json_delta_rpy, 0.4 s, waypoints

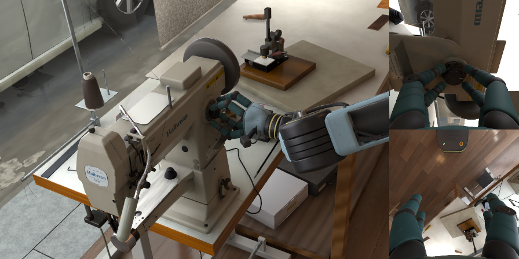R 514 21 1272, 0 0 -100, 0 100 0, 112, tips 19 -66 131, 19 66 131, -19 66 131, -19 -66 131. L 524 557 1070, 71 71 0, 0 0 100, 30, tips 19 24 130, 19 -23 131, -19 -23 131, -19 23 130. Camera -499 794 1782, 80 -14 -58, -24 -97 -10

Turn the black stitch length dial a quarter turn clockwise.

{"right": {"position": {"x": -0.3, "y": -0.2, "z": 0.1}, "rotation": {"roll": 0.1, "pitch": 0.0, "yaw": 0.0}}, "left": {"position": {"x": 3.9, "y": 3.8, "z": -0.3}, "rotation": {"roll": -0.2, "pitch": 0.1, "yaw": -0.1}, "thumb": {"thumb_x": 0.0, "thumb_y": -2.6, "thumb_z": 0.7}, "index": {"index_x": 0.0, "index_y": 1.1, "index_z": 0.4}, "middle": {"middle_x": 0.0, "middle_y": 1.1, "middle_z": 0.4}, "ring": {"ring_x": 0.0, "ring_y": -0.9, "ring_z": 0.6}}}
